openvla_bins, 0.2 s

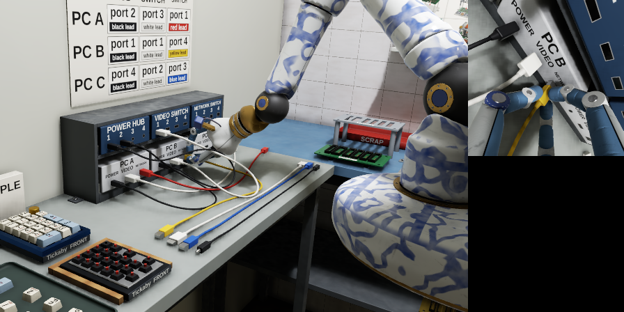R -100 -2 1147, -72 42 55, 21 -63 75, 10, tips 0 -13 146, 10 6 143, -12 7 146. Base. Camera 383, 6 -95 -29

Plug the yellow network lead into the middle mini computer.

125 127 130 128 128 128 0 128 128 129 125 126 127 129 129 128 128 128 128
